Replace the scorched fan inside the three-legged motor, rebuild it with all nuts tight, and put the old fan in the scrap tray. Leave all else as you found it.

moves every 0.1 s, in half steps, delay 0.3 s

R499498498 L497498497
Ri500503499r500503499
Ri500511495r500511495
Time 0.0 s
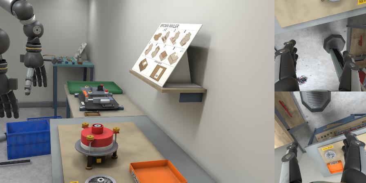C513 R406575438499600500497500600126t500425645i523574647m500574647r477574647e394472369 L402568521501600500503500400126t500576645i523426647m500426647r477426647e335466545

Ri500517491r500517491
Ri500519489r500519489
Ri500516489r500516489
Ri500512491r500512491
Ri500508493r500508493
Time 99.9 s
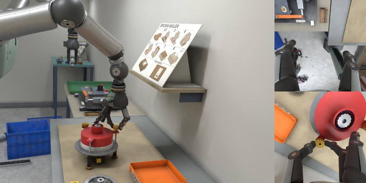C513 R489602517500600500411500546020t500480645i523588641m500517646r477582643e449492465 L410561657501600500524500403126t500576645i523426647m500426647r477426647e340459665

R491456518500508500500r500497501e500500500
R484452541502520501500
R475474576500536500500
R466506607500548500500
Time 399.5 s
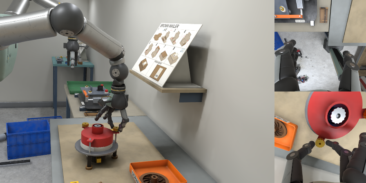C513 R489603516500600500414500551029t500476645i523602629m500523647r477599633e449498462 L410563657501600500524500403126t500576645i523426647m500426647r477426647e340462665

hold
R499498498500504500500t500504500m500497500
R499498498500508500500t500505500m500495500
R498500499500518500500t500505500
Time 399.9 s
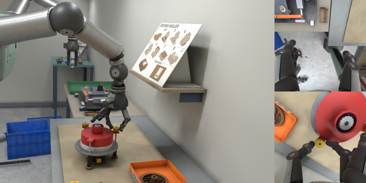C513 R489603517500600500409500542029t500476645i523603629m500523647r477598633e449497462 L410563657501600500524500403126t500576645i523426647m500426647r477426647e340462665

R498500499500532500500t500501500m500495500
R498498499500564500500t500503499m500496499
R498498499502596501500t500509497i500496504m500487495r500502498e503518497
R499500498502614501500t500516494i500494505m500479491r500499501
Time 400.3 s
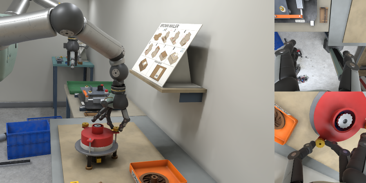C513 R489603517500600500420500559023t500478645i523603629m500519647r477598633e449498462 L410563657501600500524500403126t500576645i523426647m500426647r477426647e340462665

R499498498501618498500t500517493i500494505m500477490r500496503
R499498498501616498500t500517494i500494505m500477490r500495504
R499498498502616501500i500494505r500495504e502514499
R499498498502618501500t500516494i500493505r500495504e501498504
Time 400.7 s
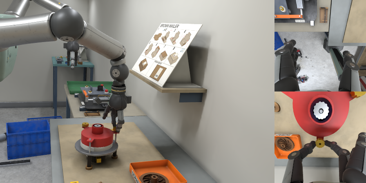C513 R489603517500600500480500598020t500480645i523598633m500518646r477596635e450503460 L410563657501600500524500403126t500576645i523426647m500426647r477426647e339462665

R500498500501616498500m500476490
R501498498501616498500e502500507
R501498498502616499500i500496503
R499498498502618501500i500495503e502510501
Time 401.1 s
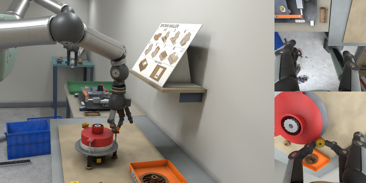C513 R489603517500600500571500571020t500480645i523590639m500518646r477589640e450505459 L410563657501600500524500403126t500576645i523426647m500426647r477426647e339462665

R501498498502608501500i500497502
R501498498500568500500
R499498498501522498500
R499498498501504498500
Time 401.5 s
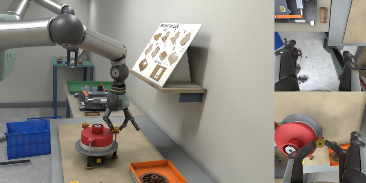C513 R489603517500600500600500503020t500480645i523586642m500518646r477588641e450507459 L410563657501600500524500403126t500576645i523426647m500426647r477426647e340462665

hold
Rt500512496m500482493r500501499
R499498498500496500500t500504499m500494498r500501500
R499498498500490500500t500499500m500501500
R499498498500478500500r500501499
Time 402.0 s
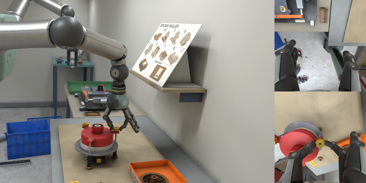C513 R489603517500600500600500493020t500480645i523586642m500518646r477587642e450508458 L410563657501600500524500403126t500576645i523426647m500426647r477426647e340462665

R499498498500462500500m500501500
R498500499500430500500t500500499e501486511
R498500499498400499500t500498500m500503500
R498498499498390499500t500497500
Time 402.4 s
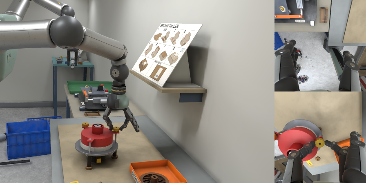C513 R490603516500600500600500509024t500478645i523586642m500519647r477587641e450507458 L410563657501600500524500403126t500576645i523426647m500426647r477426647e340462665

R496498499500388500500t500498500e500478515
R496498499500386500500t500499500i500506496r500505497
R496498499498384499500i500509494m500501500r500509494
R496498499498384501500i500512491r500510492e500478516
